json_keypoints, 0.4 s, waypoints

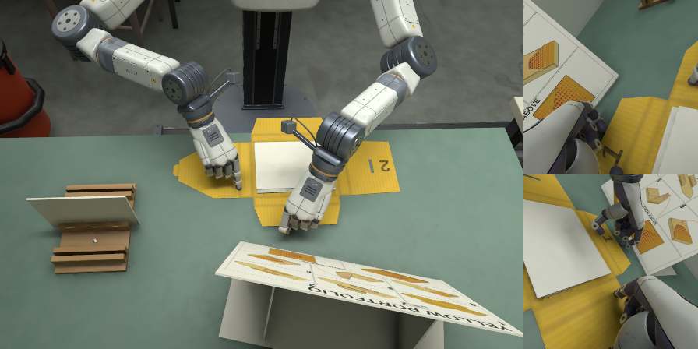R 567 -141 10, 1 0 -100, 85 53 1, 74, tips 15 -14 122, 15 105 124, 6 44 74, -10 40 67, -21 39 60. L 689 16 2, -3 3 -100, -81 58 4, 32, tips 16 -16 107, 15 -81 109, 6 -43 74, -10 -40 66, -21 -39 60. Camera 1067 -108 832, -50 5 -86, 5 100 3
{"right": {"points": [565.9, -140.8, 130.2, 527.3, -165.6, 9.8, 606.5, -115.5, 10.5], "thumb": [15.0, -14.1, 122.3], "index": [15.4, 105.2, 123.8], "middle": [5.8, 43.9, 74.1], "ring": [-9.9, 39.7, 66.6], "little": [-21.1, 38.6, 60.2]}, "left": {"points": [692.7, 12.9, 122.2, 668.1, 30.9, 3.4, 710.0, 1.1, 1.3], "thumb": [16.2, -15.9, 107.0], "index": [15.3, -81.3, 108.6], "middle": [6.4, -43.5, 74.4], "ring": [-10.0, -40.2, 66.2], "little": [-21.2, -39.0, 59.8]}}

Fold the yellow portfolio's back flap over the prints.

{"right": {"points": [564.9, -141.8, 108.2, 532.6, -162.3, -12.1, 599.2, -121.0, -11.5], "thumb": [20.1, 2.9, 127.4], "index": [16.4, 107.2, 122.5], "middle": [5.8, 43.9, 74.0], "ring": [-9.8, 39.6, 66.9], "little": [-20.9, 38.5, 60.0]}, "left": {"points": [685.5, 11.8, 142.9, 661.4, 29.2, 24.1, 700.5, 1.0, 21.9], "thumb": [15.6, -15.6, 107.4], "index": [16.3, -74.3, 106.8], "middle": [6.4, -43.4, 74.8], "ring": [-10.0, -40.2, 66.3], "little": [-21.2, -39.0, 60.4]}}
